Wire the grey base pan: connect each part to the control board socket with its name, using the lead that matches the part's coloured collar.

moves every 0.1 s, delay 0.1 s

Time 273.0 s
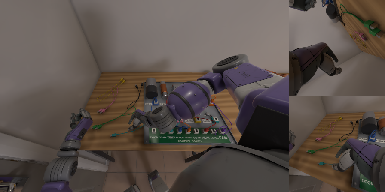C549 R481619302439575475491525596013t515527624i515567625m506544575r490540566e577551322 L420603312435496576424505436013t515473624i515434625m506457574r490460566e438602186 E472550

R474527492519494508500
R479526494512497505500
R484524495506499502500
R491517498
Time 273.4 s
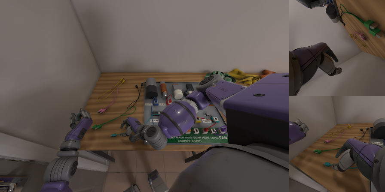C549 R471629300433573487482501598013t515527624i515567625m506544575r490540566e568569318 L420603312435496576424505436013t515473624i515434625m506457574r490460566e438602186 E472550

R497509499
hold
hold
R490505500500497500500
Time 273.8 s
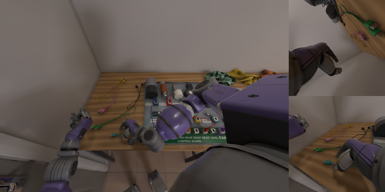C549 R469632299433573488482500598013t515527624i515567625m506544575r490540566e565572317 L420603312435496576424505436013t515473624i515434625m506457574r490460566e438602186 E472550

R481509500500493501500
R479513500500493501500e489509497
R483514499500496500500e491511495
R489513498500498500500
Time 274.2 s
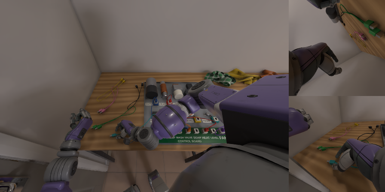C549 R463636299434573483475500597013t515527624i515567625m506544575r490540566e562574317 L420603312435496576424505436013t515473624i515434625m506457574r490460566e438602186 E472550

R493509498500499500500t500502500i500498500
R497505499t500504500i500495500
hold
Rt500504500i500495500
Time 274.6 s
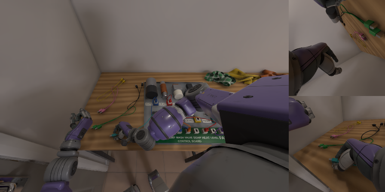C549 R460639298434573482473500596009t515530624i516564625m506544575r490540566e559577316 L420603312435496576424505436013t515473624i515434625m506457574r490460566e438602186 E472550

Rt499504500i500495500
Ri500495500
Rt499504500i500495500
Rt500502499i501497499
